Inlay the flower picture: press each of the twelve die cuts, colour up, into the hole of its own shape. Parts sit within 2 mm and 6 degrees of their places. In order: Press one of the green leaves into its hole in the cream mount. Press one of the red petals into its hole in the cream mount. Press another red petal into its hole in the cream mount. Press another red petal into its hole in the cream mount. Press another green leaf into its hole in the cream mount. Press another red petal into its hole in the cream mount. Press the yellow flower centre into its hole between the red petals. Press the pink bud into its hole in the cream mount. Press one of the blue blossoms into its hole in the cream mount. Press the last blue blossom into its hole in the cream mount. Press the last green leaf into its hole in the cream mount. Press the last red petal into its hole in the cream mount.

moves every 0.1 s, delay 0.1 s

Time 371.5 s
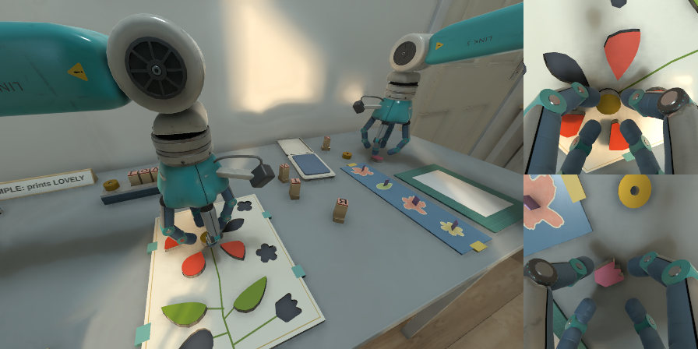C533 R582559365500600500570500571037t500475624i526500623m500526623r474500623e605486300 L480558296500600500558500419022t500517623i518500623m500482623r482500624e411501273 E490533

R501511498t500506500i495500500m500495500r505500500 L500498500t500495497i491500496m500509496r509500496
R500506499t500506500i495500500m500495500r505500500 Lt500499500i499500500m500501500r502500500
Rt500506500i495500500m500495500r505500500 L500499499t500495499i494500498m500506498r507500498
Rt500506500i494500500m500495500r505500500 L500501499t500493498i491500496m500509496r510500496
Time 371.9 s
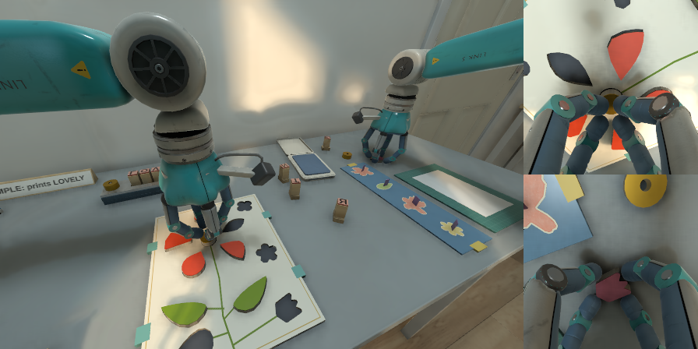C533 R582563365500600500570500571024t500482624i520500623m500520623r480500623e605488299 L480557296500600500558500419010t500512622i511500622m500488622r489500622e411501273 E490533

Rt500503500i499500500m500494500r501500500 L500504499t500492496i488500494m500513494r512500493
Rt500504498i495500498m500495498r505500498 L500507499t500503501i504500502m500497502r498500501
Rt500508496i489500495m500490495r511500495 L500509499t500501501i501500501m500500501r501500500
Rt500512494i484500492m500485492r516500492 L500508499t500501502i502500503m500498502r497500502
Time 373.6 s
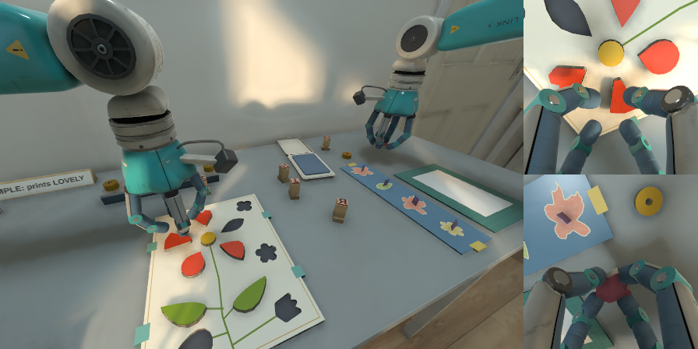C533 R574548356500600500579500562019t500485623i517500623m500517623r482500623e613479296 L463554299500600500563500422040t500527623i526500622m500473623r474500623e397497269 E490533

R463494453499522500500e510492494 L437498508500489500500
R463498451499523500500 L437499508500489500500
R462499452500523501500 L437498508501489500500
R462499452500523501500 L437498508500489500500
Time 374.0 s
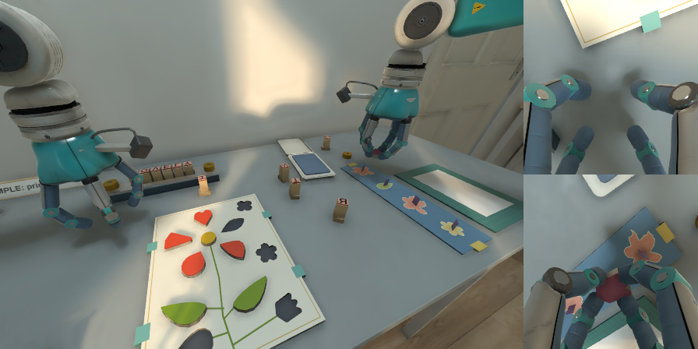C533 R558547335500600500595500533018t500485623i517500623m500517623r482500623e616477295 L435553302501600500575500433048t500531623i530500623m500469623r470500623e379493256 E490533

R462499452500523501500 L437499508500489500500
R462499452500523500500 L437499508500489500500
R462499452499523500500 L437499507500489501500
R462499452500523501500 L438498508501489501500
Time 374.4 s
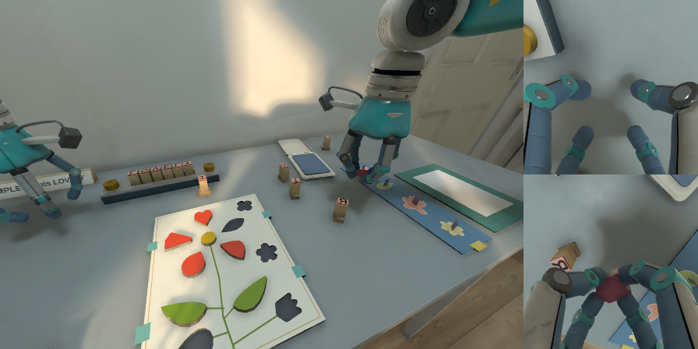C533 R542547314500600500600500499018t500485623i517500623m500517623r482500623e611480298 L407554306500600500585500447048t500531623i530500623m500469623r470500623e369489245 E490533

R462499452500523501500 L437499508500489500500
R463499452499523500500 L437500508500489500500
R462500452499523500500 L445502507500490500500
R462500452500523501500 L459505505501492500500
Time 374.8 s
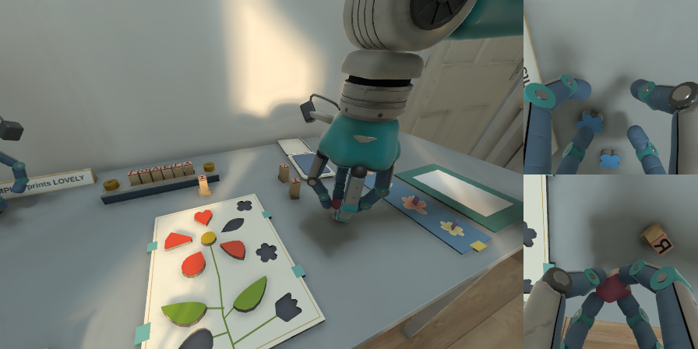C533 R525547293500600500594500466018t500485623i517500623m500517623r482500623e596488303 L381554310501600500592499461048t500531623i531500623m500469623r470500623e366486240 E490533

R463504453500524501500 L475505502501495501500
R464512455500524500500 L490502500
R472520464500520500500
R485525480500516501500
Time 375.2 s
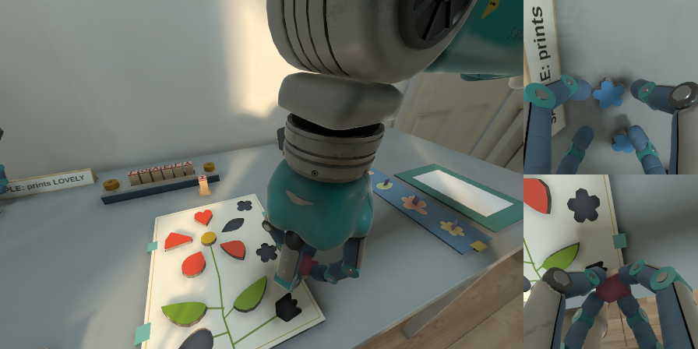C533 R510552275500600500578500438018t500485623i517500623m500517623r482500623e576499303 L374556310500600500594500465048t500531623i531500623m500469623r470500623e366487240 E490533

R495521493500510501500 L501498500500500500500
R499510498500504500500
hold
hold
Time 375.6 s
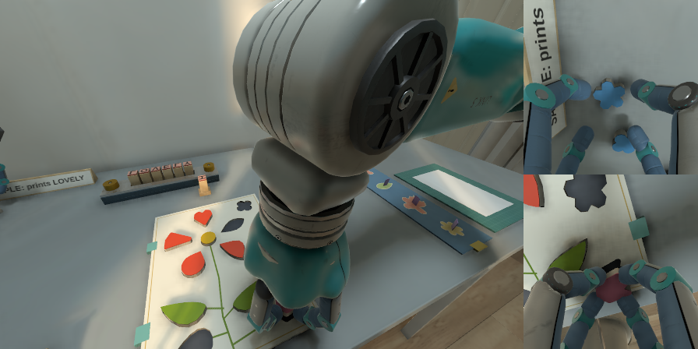C533 R509558273500600500572500431018t500485623i517500623m500517623r482500623e574504302 L374556310500600500594500465048t500531623i531500623m500469623r470500623e366487240 E490533

hold
hold
R501501499
R501504500
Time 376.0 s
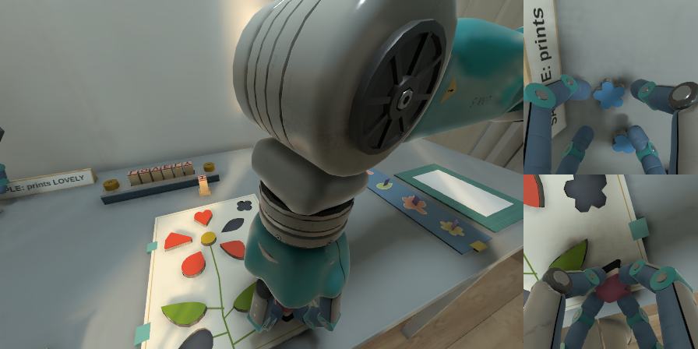C533 R509558273500600500572500431018t500485623i517500623m500517623r482500623e575504302 L374556310500600500594500465048t500531623i531500623m500469623r470500623e366487240 E490533

R501506500
R500506500
R500504499
R500502499
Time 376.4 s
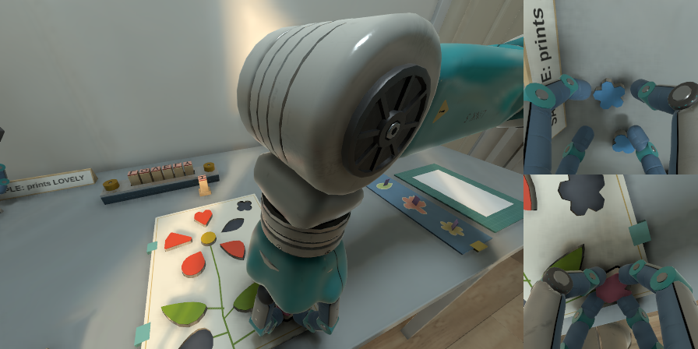C533 R509561273500600500572500431018t500485623i517500623m500517623r482500623e575505301 L374556310500600500594500465048t500531623i531500623m500469623r470500623e366487240 E490533

R500501499
hold
hold
hold
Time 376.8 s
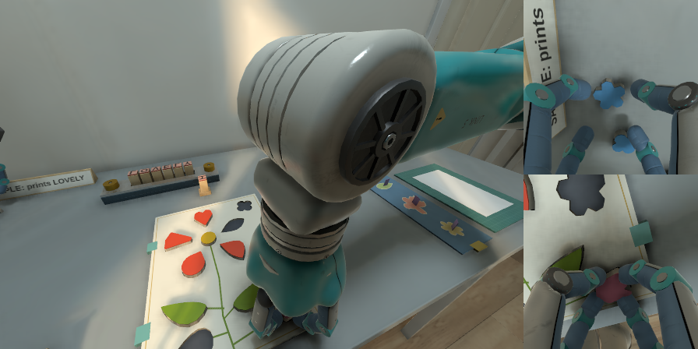C533 R509562273500600500572500431018t500485623i517500623m500517623r482500623e575506301 L374556310500600500594500465048t500531623i531500623m500469623r470500623e366487240 E490533

hold
hold
R501500499
hold
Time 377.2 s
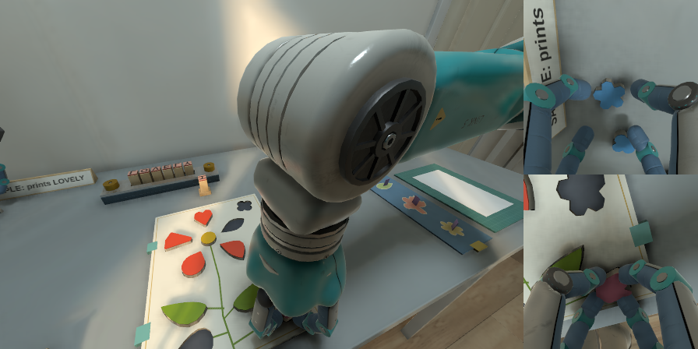C533 R509562273500600500572500431018t500485623i517500623m500517623r482500623e575506301 L374556310500600500594500465048t500531623i531500623m500469623r470500623e366487240 E490533

hold
R501499499t500505498i492500497m500493497r508500497
Rt500501500i499500500m500499500r501500500
Rt500499500i501500500m500501500r499500500
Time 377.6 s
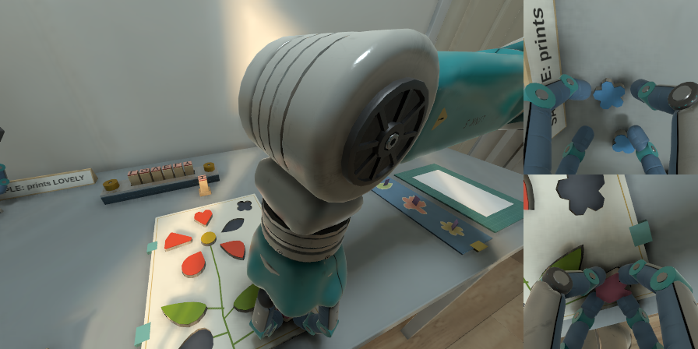C533 R509562273500600500572500431020t500485624i518500623m500518623r482500623e575506301 L374556310500600500594500465048t500531623i531500623m500469623r470500623e366487240 E490533

R501499500t500497500i503500500m500503500r497500500
Rt500496499i504500499m500504499r496500499
R500497500t500493500i505500500m500506500r495500500
R500491499t500495500i503500500m500503500
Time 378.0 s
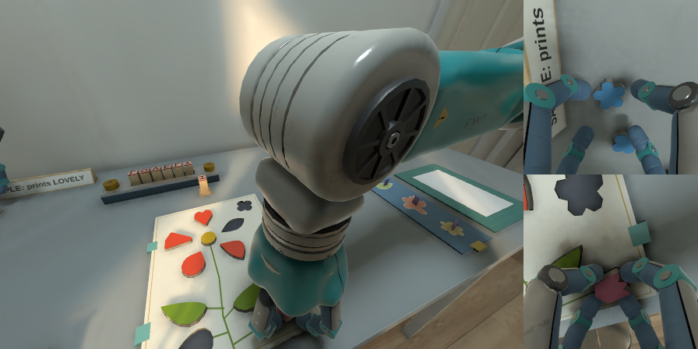C533 R509561273500600500572500431028t500480623i522500623m500522623r478500623e575505301 L374556310500600500594500465048t500531623i531500623m500469623r470500623e366487240 E490533

R500487499t500497500r499500500
R500490499
hold
hold
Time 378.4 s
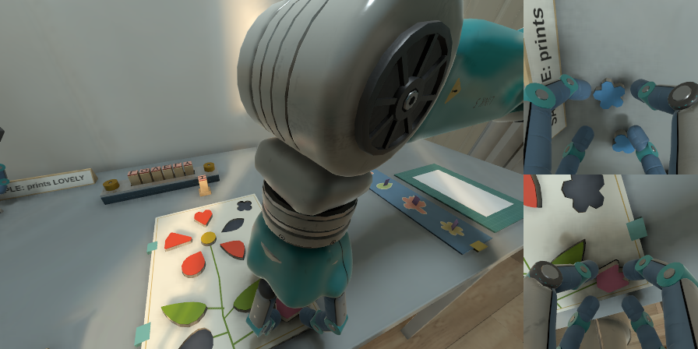C533 R509558273500600500572500431033t500477623i523500623m500523623r476500623e575504302 L374556310500600500594500465048t500531623i531500623m500469623r470500623e366487240 E490533

hold
R501498499t500509500i491500500m500492500r508500500 L500507499t500494500i496500500m500504500r505500500
R501498498t500513500i488500500m500488500r512500500 L500514499
R501498498i488500500m500488500r512500500 L500515499t500494500i496500500m500504500r505500500
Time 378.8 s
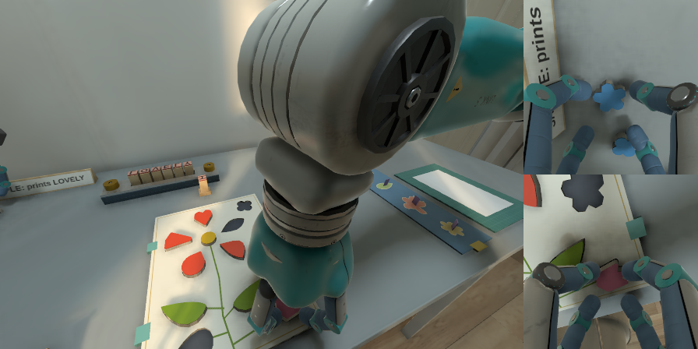C533 R509558273500600500572500431020t500484624i517500624m500518623r482500623e575504302 L374559310500600500594500465042t500527623i528500623m500471623r473500623e366488240 E490533

Ri494500500m500494500r506500500 L500512499t500494500i496500500m500504500r505500500
Rt500502499i498500499m500498499r502500499 L500506499t500494500i496500500m500504500r505500500
Rt500505498i493500497m500494497r506500497 L501501500t500494500i496500500m500504500r505500500
R500501500t500501500i498500500m500498500r503500500 Lt500494500i496500500m500504500r505500500
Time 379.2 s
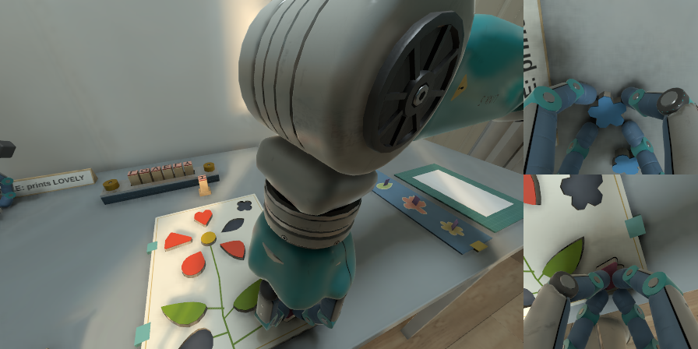C533 R509558273500600500572500431007t500491623i510500623m500511622r489500622e575504302 L374563310500600500594500465030t500520623i524500623m500476623r478500623e367490240 E490533

R500504500t500503499i495500498m500496498r504500498 Lt500494500i496500500m500504500r505500500
R500507499t500506497i490500495m500491496r509500496 Lt500500499i496500500m500499500r505500500
R500509499t500499501i501500501m500501501r500500501 Lt500497498i499500499m500502499r502500499
R500508499t500498501i502500501 Lt500493497i493500498m500509497r507500497
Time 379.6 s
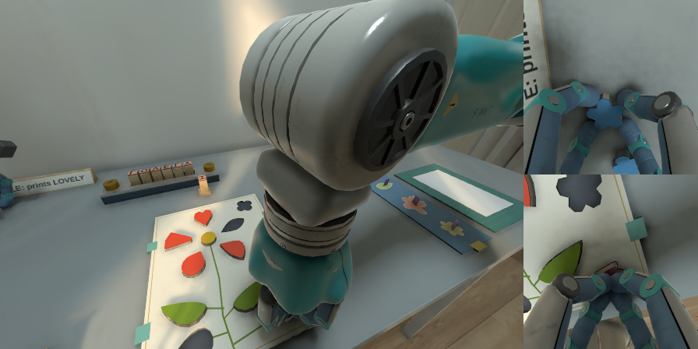C533 R509561273500600501572500431001t500493622i507500622m500508622r492500622e575505301 L374563311500600500594500465029t500518623i522500623m500475623r481500624e367490241 E490533

R501507499t500497501 Lt500489496i488500495m500515495r512500494
R501508499499500500500t500496501i503500501r498500501 Lt500488495i485500494m500517493r515500493
Rt500496502i503500502r497500502 Li487500494
Rt500496502m500503502
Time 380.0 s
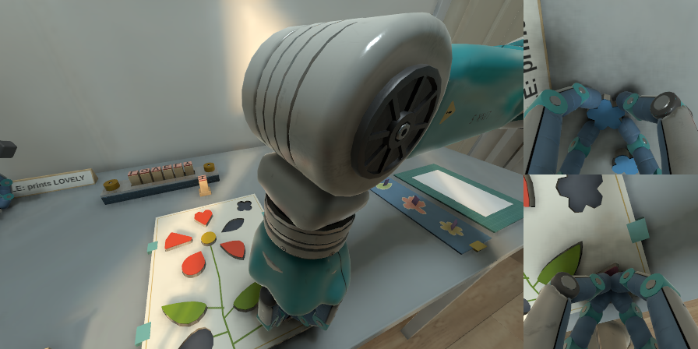C533 R509561273499600500572501431002t500492622i508500622m500508622r492500622e576505301 L374563311500600500594500465025t500516623i520500623m500477623r482500623e367490241 E490533

Ri504500502
Rt500495503i504500503m500503503r496500503
Ri505500503m500504503
Rr495500503
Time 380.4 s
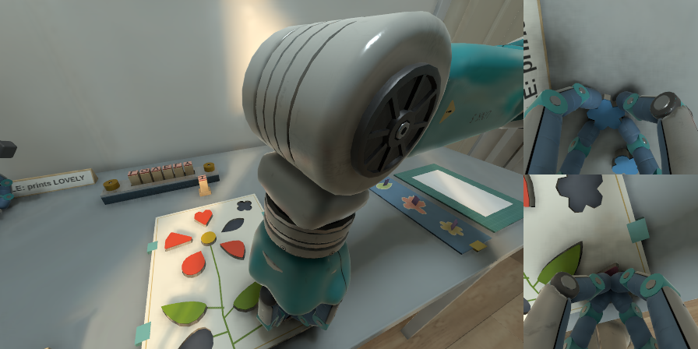C533 R509561273499600500572501431002t500492622i508500622m500508622r492500622e576505301 L374563311500600500594500465025t500516623i520500622m500477623r482500623e367490241 E490533

Rt500494503i506500503m500505503
Rr494500503 L499498501
hold
Rt500493503i507500503m500506503r493500503 L500499500
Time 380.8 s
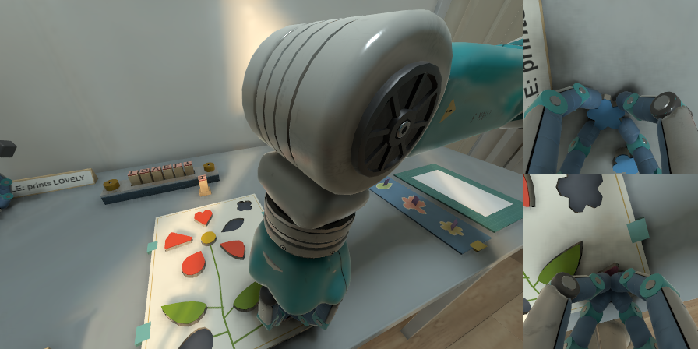C533 R509560273499600500572501431002t500492622i508500622m500508622r492500622e576505301 L374563311500600500594500465025t500516623i520500622m500477623r482500623e367490241 E490533

Rm500506504
R501501500t500483503i517500503m500516503r483500503e500497501 L503492499
R503488502t500473502i528500502m500528502r472500502 L509479499
R510477512t500470499i532500499m500532500r469500499 L524474497
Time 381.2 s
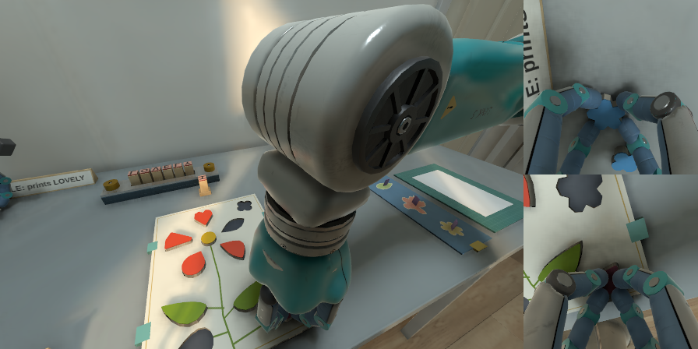C533 R510559273500600500572500431029t500477625i521500625m500520625r479500624e576503302 L376559311500600500594500465025t500516623i520500622m500477623r482500623e367488240 E490533

R521471527t500490499i513500499m500515499r487500499 L544480492
R528473537t500502499i500500499m500501499r499500499 L557489490
R531478542t500507500i494500500r506500500 L561495489
R532480543m500495500 L562499489499499500500
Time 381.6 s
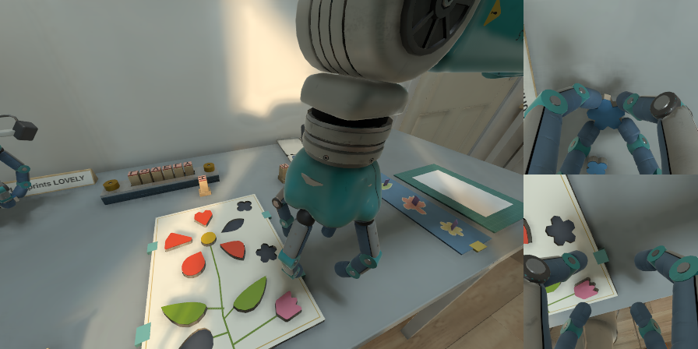C533 R520548288500600500572500431051t500468624i532500623m500533624r468500623e591492303 L398554307500600501594500465025t500516623i519500622m500477623r482500623e367488242 E490533

R532481543 L562499489
R532481542 L562499490t500490495i488499495r514499493
R532481542i499500500 L562499490500499499500i488499495m499516493r514499493
R531481542 L562499489i488499495r514499493
